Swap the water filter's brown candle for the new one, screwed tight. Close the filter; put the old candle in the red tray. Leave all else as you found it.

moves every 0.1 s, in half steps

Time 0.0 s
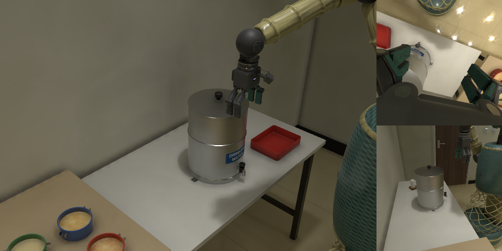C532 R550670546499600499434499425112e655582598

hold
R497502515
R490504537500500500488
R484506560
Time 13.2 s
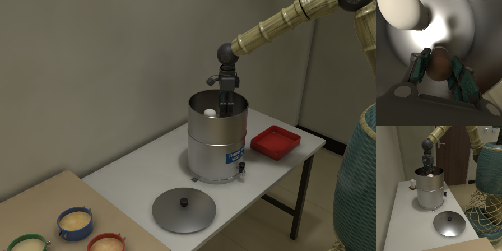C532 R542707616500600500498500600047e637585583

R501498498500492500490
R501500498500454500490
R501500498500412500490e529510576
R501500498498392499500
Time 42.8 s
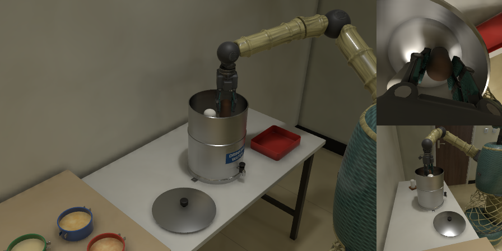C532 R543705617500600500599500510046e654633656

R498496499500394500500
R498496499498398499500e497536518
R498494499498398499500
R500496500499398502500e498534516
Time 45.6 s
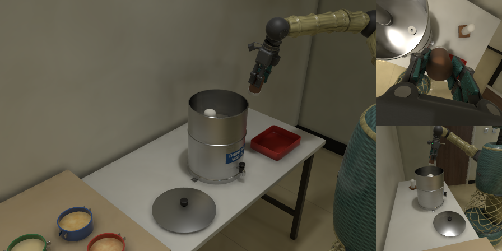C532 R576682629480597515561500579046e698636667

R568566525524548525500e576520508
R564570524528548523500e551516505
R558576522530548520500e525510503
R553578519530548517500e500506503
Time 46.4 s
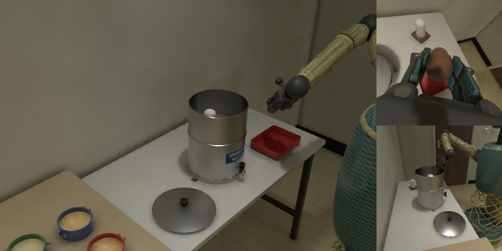C532 R601720639489568573599500514046e699641669

R522598507536544502500e352524499
R515598503533538499500e352542496
R508586503524526498500e377532489
R503566500514514498500e410506481
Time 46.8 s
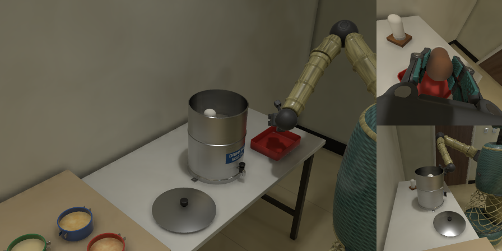C532 R604740641508552585600500490046e670647668

R501536498507508498500e446494483
R500512497
hold
hold
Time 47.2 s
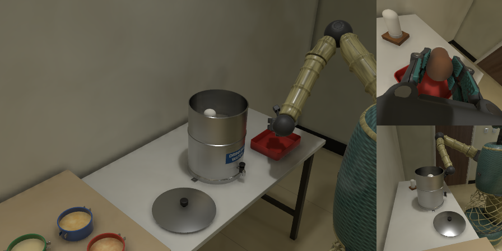C532 R604743640511550586599500488046e663647666

hold
hold
R510522510e488482489
R520546517e472468477
R515560511e448468467
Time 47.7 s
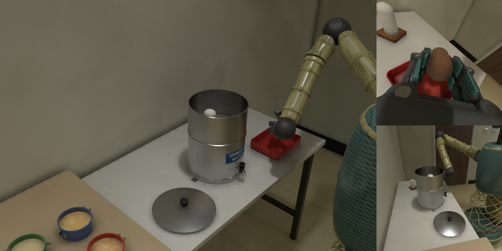C532 R606748643511550586599500488046e660643664

R505566504e430478461
R500558500e430486464
R501542498499500502523e443488466
R501522498e470492480
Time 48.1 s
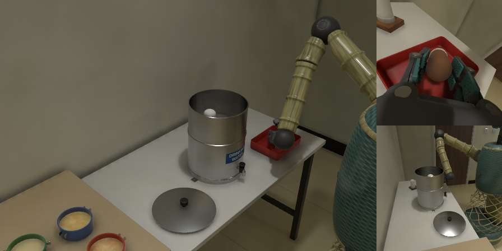C532 R607761643510550586599500488050e645640656

Re492498494
hold
hold
hold
hold
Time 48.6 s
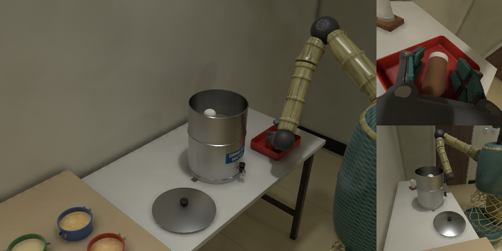C532 R607762643510550586599500488070e644639655

R500470500
R497440500e539454494
R486424512493500500500e570444499
R473428530482500501503e597444506
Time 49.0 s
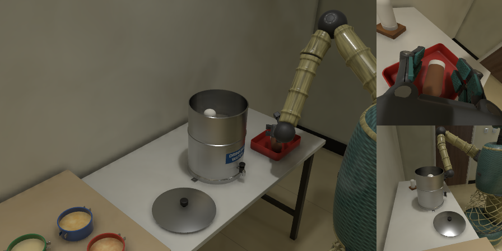C532 R606751644510552585599500488070e653631654

R452446552468502504500e613466521
R436464567456500505500e617496533
R427480576451500506500e603520538
R426486577450500508500e580534536
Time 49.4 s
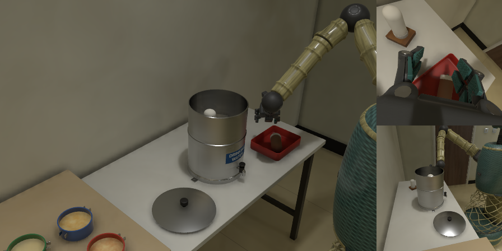C532 R593742657509575565599499487073e676628660

R425488576450500508500e557542534
R426488575451500506500e535550533
R427492576451498506503e515558531
R426494575450498508500e497560528
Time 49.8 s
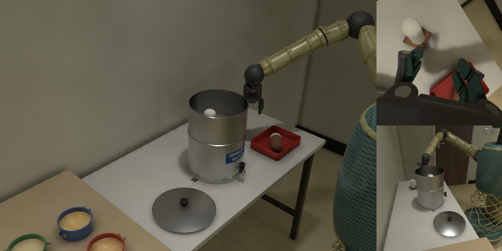C532 R577739674505594533599499488074e684639667

R426492575452500507500e480562525
R428492571458500507500e463562520
R440496558469500505500
R458498541485500504500
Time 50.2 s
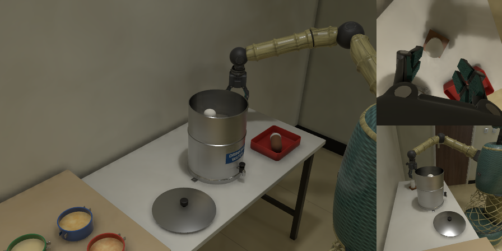C532 R563737688501600504599499488076e677650671

R479498519496500502500
hold
R498502499500500500500
R500502500
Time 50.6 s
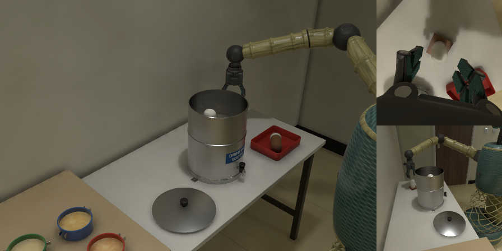C532 R559737692500600500599500488076e674652671

hold
R501504498
R500522500
R500546503
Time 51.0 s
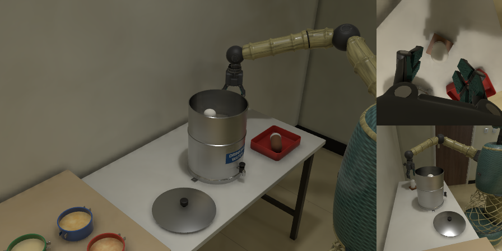C532 R559739692500600500599500488076e674653671

R500562503e494528508
R500564500e493534510
R500558500
R498542499
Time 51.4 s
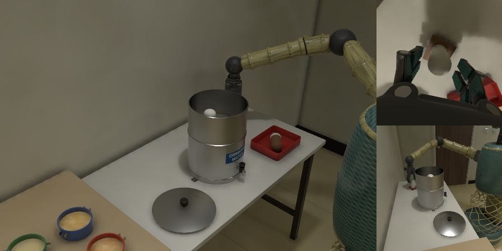C532 R559752693500600500599500488076e672659673

R500522497
hold
hold
R500498500500500500460
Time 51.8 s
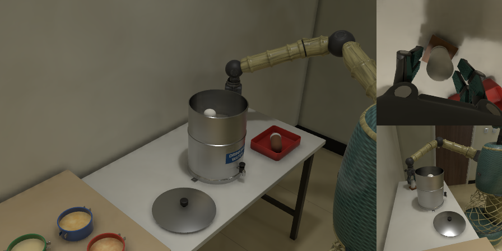C532 R559755693500600500599500488076e671660673

R500500500500500500460
R498500499500500500460
R500500497500500500460
R500500497500500500490
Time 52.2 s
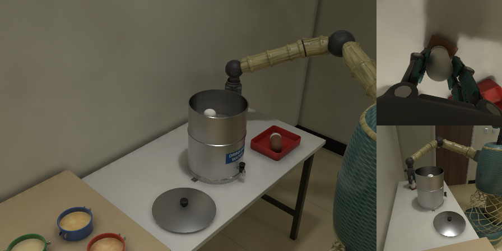C532 R559755693500600500599500488047e671660673

R500498500500500500490
R500498500500500500490
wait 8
R500468497500496500500
R500438497500492500500e512478497
